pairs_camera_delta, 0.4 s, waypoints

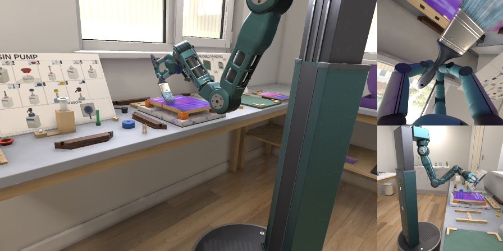R -141 -245 1185, -71 24 66, -63 18 -75, 7, tips 0 -24 151, 5 3 148, -5 3 149. Base. Camera 1086, 5 -95 -31

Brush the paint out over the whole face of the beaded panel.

position x=-59 y=-34 z=+58 rotation rx=+7.4 ry=-1.5 rz=+6.7 grip=+17 thumb thumb_x=+0 thumb_y=+29 thumb_z=-17 index index_x=-27 index_y=-16 index_z=-26 middle middle_x=+31 middle_y=-18 middle_z=-29 | base forward=+0 left=+0 turn_left=+0.0
